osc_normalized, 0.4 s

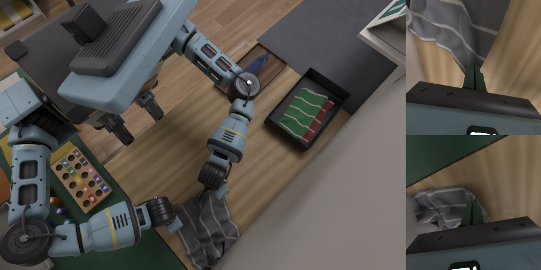R 510 -162 78, 11 1 -99, -98 16 -10, 2. L 537 18 88, 9 1 -100, -99 10 -9, 1. Base. Camera 583 -85 1004, -24 23 -94, 69 72 0

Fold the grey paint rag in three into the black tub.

[-0.002, 0.010, 0.047, 0.001, -0.020, 0.014, 0.92, -0.009, 0.019, 0.038, -0.004, -0.020, -0.003, 0.99, 0.000, 0.000, 0.000]
